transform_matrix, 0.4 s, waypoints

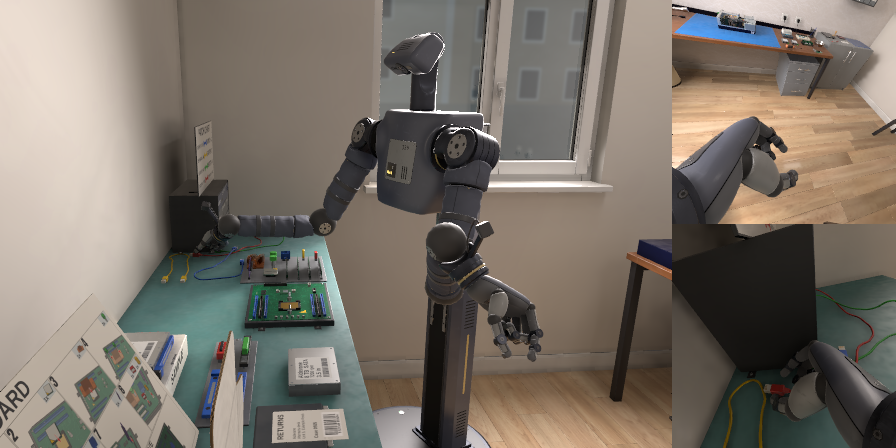R 540 -600 32, 58 -47 -67, -62 -78 0, 17, tips 15 25 124, 15 69 125, 6 43 74, -10 40 66, -21 39 60. L 339 647 170, 37 62 -70, 92 -34 19, 17, tips 15 -24 124, 15 -69 125, 6 -43 74, -9 -40 65, -22 -39 59. Base. Camera 980 1168 577, -48 -84 -25, -87 49 1
right matrix: 0.521 -0.624 0.582 0.540 -0.417 -0.781 -0.465 -0.600 0.745 0.000 -0.667 0.032; gripper: 0.017; thumb: 0.015 0.025 0.124; index: 0.015 0.069 0.125; middle: 0.006 0.043 0.074; ring: -0.010 0.040 0.066; little: -0.021 0.039 0.060
left matrix: 0.117 0.923 0.367 0.339 0.712 -0.336 0.616 0.647 0.692 0.190 -0.697 0.170; gripper: 0.017; thumb: 0.015 -0.024 0.124; index: 0.015 -0.069 0.125; middle: 0.006 -0.043 0.074; ring: -0.009 -0.040 0.065; little: -0.022 -0.039 0.059
base: 0.000 0.000 0.000

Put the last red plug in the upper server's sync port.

right matrix: 0.520 -0.624 0.583 0.543 -0.416 -0.782 -0.464 -0.603 0.746 -0.001 -0.666 0.015; little: -0.021 0.039 0.059
left matrix: 0.117 0.923 0.367 0.339 0.713 -0.335 0.616 0.647 0.692 0.190 -0.697 0.170; index: 0.015 -0.070 0.126; little: -0.021 -0.039 0.059
